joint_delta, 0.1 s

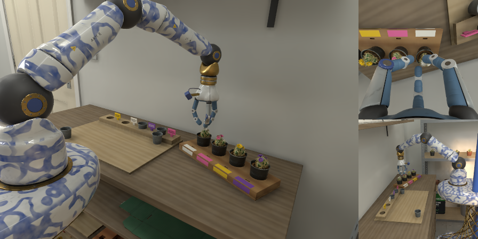R joints 4 47 -24 73 19 64 -68, 597 -176 136, 0 -1 -100, 79 61 -1, 21, tips 0 -19 146, 16 9 146, -15 9 146. Torso joints 595. Base. Camera -167 -523 435, 81 49 -33, 53 -84 5

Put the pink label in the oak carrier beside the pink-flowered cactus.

R453490483523511494613496t500502499i498499498m503498499 B500500500
